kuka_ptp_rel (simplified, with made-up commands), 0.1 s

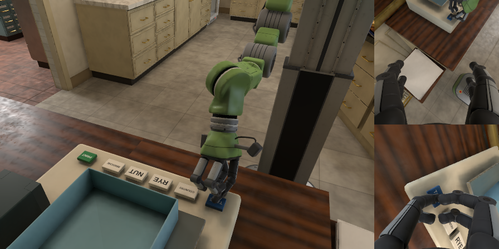R joints 4 17 39 51 163 92 169, 717 -201 985, 51 13 -85, 82 -37 44, 0, tips 1 8 143, 18 11 108, -18 11 108, -18 -11 108. L joints 8 5 66 66 147 154 161, 581 142 1170, 33 -45 -83, -82 -57 -2, 126, tips 18 74 147, 18 -74 147, -18 -74 147, -18 74 147. Torso joints 783. Camera 1081 -131 1449, -75 -30 -59, -38 92 2

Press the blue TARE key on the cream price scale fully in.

R: PTP_REL {A1 -0.05, A2 -0.30, A3 0.21, A4 0.31, A5 -0.12, A6 0.20, A7 -0.01}
L: PTP_REL {A1 0.06, A2 -0.22, A3 0.25, A4 0.08, A5 -0.09, A6 0.18, A7 -0.14}
